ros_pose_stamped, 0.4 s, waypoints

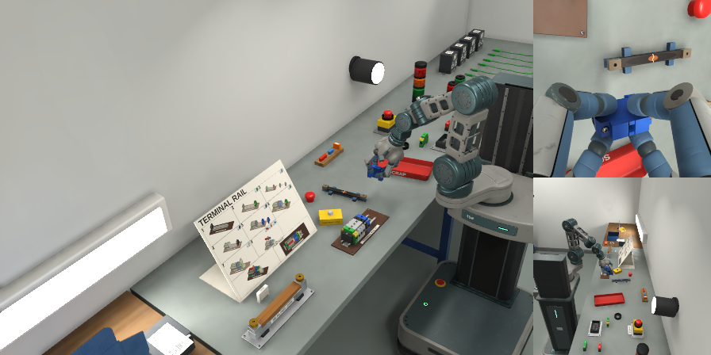R 163 -380 937, 4 -42 -91, -65 -70 29, 21, tips 0 -20 156, 20 0 155, 0 20 155, -20 0 156. Base. Camera 1586 378 2015, -61 -56 -56, -63 77 -9
pose: {position: {x: 0.1630, y: -0.3805, z: 0.9369}, orientation: {x: 0.918, y: -0.335, z: 0.092, w: 0.193}}
gripper: {position: 0.0213}
thumb: {thumb_x: 0.0000, thumb_y: -0.0203, thumb_z: 0.1556}
index: {index_x: 0.0204, index_y: 0.0000, index_z: 0.1554}
middle: {middle_x: 0.0000, middle_y: 0.0200, middle_z: 0.1553}
ring: {ring_x: -0.0199, ring_y: 0.0000, ring_z: 0.1557}
base: {forward: 0.0000, left: 0.0000, turn_left: 0.000}

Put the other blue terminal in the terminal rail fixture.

pose: {position: {x: 0.2459, y: -0.3248, z: 0.8591}, orientation: {x: 0.904, y: -0.380, z: 0.073, w: 0.181}}
gripper: {position: 0.0065}
thumb: {thumb_x: 0.0000, thumb_y: -0.0022, thumb_z: 0.1457}
index: {index_x: -0.0066, index_y: 0.0000, index_z: 0.1393}
middle: {middle_x: 0.0000, middle_y: -0.0070, middle_z: 0.1392}
ring: {ring_x: 0.0084, ring_y: 0.0000, ring_z: 0.1384}
